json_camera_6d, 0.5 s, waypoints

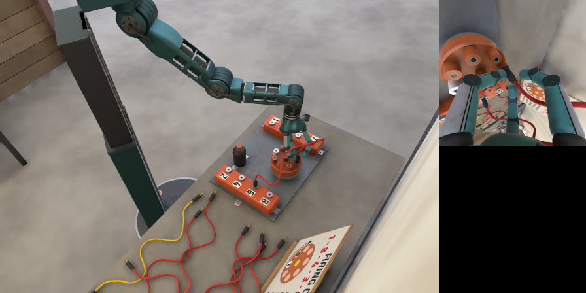R 296 31 1282, 22 95 23, 16 20 -97, 28, tips 0 -23 153, 19 11 153, -19 11 153. Base. Camera 1180, -8 -64 -77
{"arm": {"position": [0.296, 0.031, 1.282], "rotation": [0.963, -0.249, 0.104, 0.157, 0.202, -0.967], "gripper": 0.028, "thumb": [0.000, -0.023, 0.153], "index": [0.019, 0.011, 0.153], "middle": [-0.019, 0.011, 0.153]}, "base": [0.000, 0.000, 0.000]}

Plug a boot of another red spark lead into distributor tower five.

{"arm": {"position": [0.295, 0.031, 1.282], "rotation": [0.963, -0.248, 0.105, 0.158, 0.202, -0.967], "gripper": 0.030, "thumb": [0.000, -0.023, 0.153], "index": [0.020, 0.012, 0.153], "middle": [-0.020, 0.012, 0.153]}, "base": [0.000, 0.000, 0.000]}
